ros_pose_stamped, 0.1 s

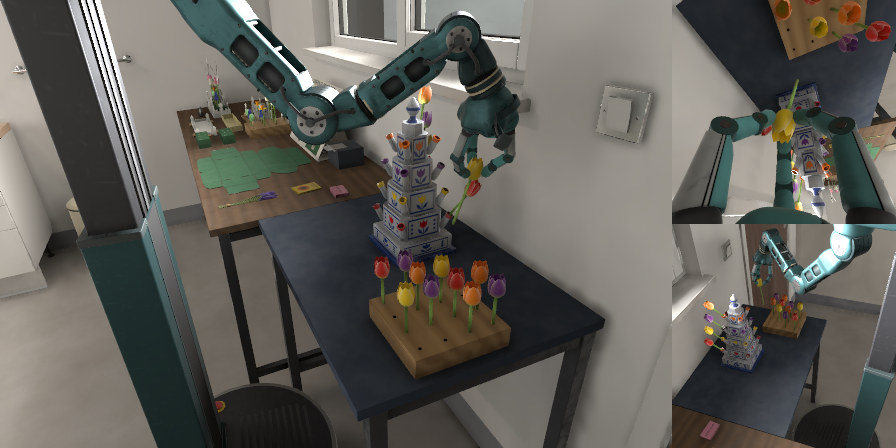R 552 -179 307, 5 32 -95, -72 67 18, 25, tips 0 -20 152, 18 11 153, -18 11 152. Base. Camera 138 -882 608, 18 87 -46, 97 -23 -7
pose: {position: {x: 0.5520, y: -0.1793, z: 0.3066}, orientation: {x: -0.385, y: 0.908, z: 0.138, w: 0.088}}
gripper: {position: 0.0249}
thumb: {thumb_x: 0.0000, thumb_y: -0.0200, thumb_z: 0.1524}
index: {index_x: 0.0185, index_y: 0.0107, index_z: 0.1527}
middle: {middle_x: -0.0182, middle_y: 0.0105, middle_z: 0.1523}
base: {forward: 0.0000, left: 0.0000, turn_left: 0.000}

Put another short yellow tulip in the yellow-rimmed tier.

pose: {position: {x: 0.5825, y: -0.1329, z: 0.3045}, orientation: {x: -0.400, y: 0.897, z: 0.170, w: 0.081}}
gripper: {position: 0.0103}
thumb: {thumb_x: 0.0000, thumb_y: -0.0169, thumb_z: 0.1513}
index: {index_x: 0.0155, index_y: 0.0087, index_z: 0.1517}
middle: {middle_x: -0.0158, middle_y: 0.0091, middle_z: 0.1514}
base: {forward: -0.0001, left: 0.0000, turn_left: 0.000}
